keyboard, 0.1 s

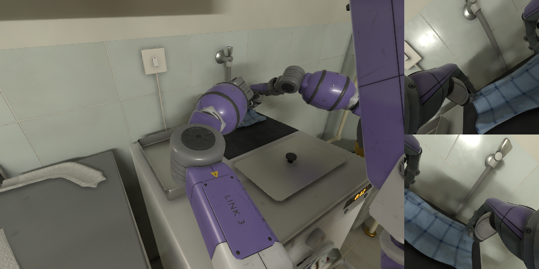R 195 315 795, -18 93 33, -44 -37 82, 4, tips 15 40 123, 21 54 125, 4 65 125, -12 55 122. L 28 314 705, -17 93 33, 44 37 -82, 0, tips 15 -42 123, 21 -55 125, 4 -60 124, -12 -53 122. Base. Camera 376, -3 49 87, 100 5 0

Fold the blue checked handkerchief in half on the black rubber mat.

R> a2 f10 w4 i1 x4 L> a3 f10 w4 i1 j1 x1
